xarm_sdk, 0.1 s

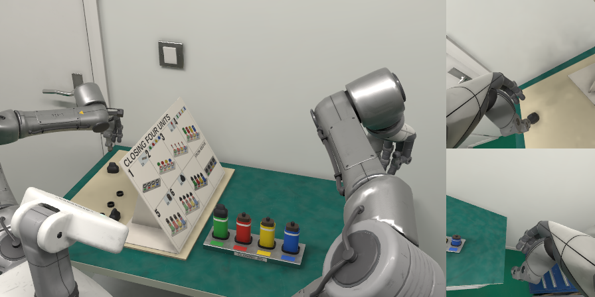R 623 -247 412, 0 0 -100, 100 0 0, 39, tips 14 23 134, 25 78 135, 6 78 135, -11 43 72. L 629 657 129, 0 0 -100, -81 -59 1, 43, tips 14 -21 134, 26 -80 136, 7 -80 135, -11 -43 71. Base. Camera -204 -595 959, 64 59 -50, 68 -73 0
right.set_servo_cartesian([623.4, -247.4, 411.6, -179.9, 0.1, 90.1])
right.set_gripper_position(318)
right.move_thumb(14.1, 23.2, 133.8)
right.move_index(25.3, 78.1, 135.4)
right.move_middle(6.4, 78.2, 135.5)
right.move_ring(-10.8, 43.1, 71.5)
left.set_servo_cartesian([629.1, 657.4, 129.3, 179.6, -0.1, -53.7])
left.set_gripper_position(351)
left.move_thumb(13.8, -21.1, 133.8)
left.move_index(25.7, -80.2, 135.6)
left.move_middle(6.7, -80.1, 134.8)
left.move_ring(-10.7, -43.4, 70.9)
base.move(0.0, 0.0, 0.0)

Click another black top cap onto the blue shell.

right.set_servo_cartesian([623.7, -247.6, 411.3, -179.8, 0.1, 90.1])
right.move_thumb(13.7, 23.1, 133.8)
right.move_index(25.3, 78.0, 135.4)
right.move_middle(6.4, 78.1, 135.4)
right.move_ring(-10.8, 43.1, 71.6)
left.set_servo_cartesian([630.7, 679.2, 90.6, 180.2, -0.1, -53.2])
left.set_gripper_position(355)
left.move_thumb(13.3, -20.4, 133.5)
left.move_index(25.7, -80.0, 134.9)
left.move_ring(-10.3, -43.0, 71.2)
base.move(0.1, -0.1, 0.0)
